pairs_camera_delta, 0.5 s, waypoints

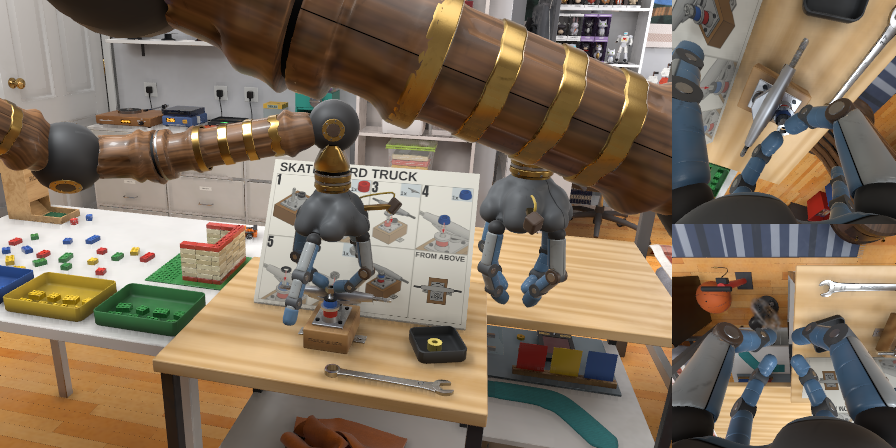R 276 99 879, -2 94 33, -52 -29 80, 36, tips 0 -27 179, 28 0 179, 0 28 179, -28 0 178. L -9 112 990, -2 94 33, 87 18 -46, 10, tips 0 15 163, 126 0 172, 0 -15 163, -127 0 172. Base. Camera 543, 2 -94 -34

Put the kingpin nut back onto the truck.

R: position x=+0 y=+1 z=+0 rotation rx=-0.1 ry=+0.6 rz=+0.4 grip=+1 thumb thumb_x=+0 thumb_y=+0 thumb_z=+0 index index_x=-1 index_y=+0 index_z=+0 middle middle_x=+0 middle_y=+1 middle_z=+0 ring ring_x=+0 ring_y=+0 ring_z=+0 | L: position x=+0 y=+7 z=+2 grip=-10 thumb thumb_x=+0 thumb_y=-1 thumb_z=-1 index index_x=+0 index_y=+0 index_z=+0 middle middle_x=+0 middle_y=+4 middle_z=-2 ring ring_x=+0 ring_y=+0 ring_z=+0 | base forward=+0 left=+0 turn_left=+0.0
